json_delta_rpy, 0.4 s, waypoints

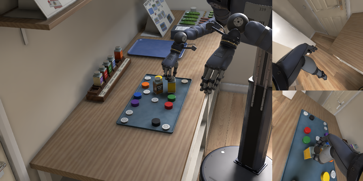R 250 -382 965, 0 0 -100, 100 8 0, 28, tips 16 27 124, 24 69 125, 6 69 125, -10 40 59, -21 39 53. L 565 84 1265, 0 0 -100, -100 0 0, 96, tips 15 12 123, 21 -106 124, 4 -106 125, -13 -107 122, -28 -104 102. Base. Camera 1422 618 1882, -56 -63 -54, -71 70 -7

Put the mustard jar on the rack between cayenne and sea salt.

{"right": {"position": {"x": 0.3, "y": -0.4, "z": 40.1}, "rotation": {"roll": 0.0, "pitch": -0.1, "yaw": 0.0}, "grip": 0.13, "thumb": {"thumb_x": 1.0, "thumb_y": 15.9, "thumb_z": -3.9}, "index": {"index_x": -1.1, "index_y": -8.3, "index_z": -2.0}, "middle": {"middle_x": -0.1, "middle_y": -7.6, "middle_z": -2.3}, "ring": {"ring_x": -0.6, "ring_y": 0.1, "ring_z": -1.4}, "little": {"little_x": -0.2, "little_y": 1.3, "little_z": -1.9}}, "left": {"position": {"x": -0.1, "y": 0.2, "z": 0.1}}}
